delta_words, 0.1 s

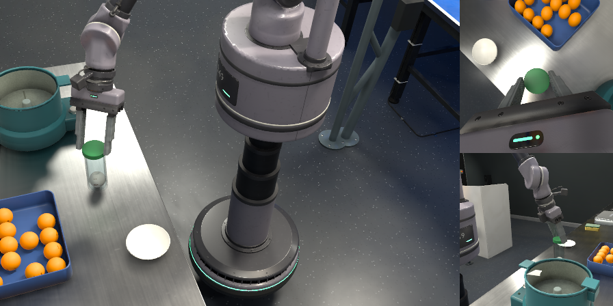R -232 940 963, -8 92 -37, -98 0 21, 55. Camera 1077, 6 69 72, 100 -9 0

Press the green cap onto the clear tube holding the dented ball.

R down 7 close 10
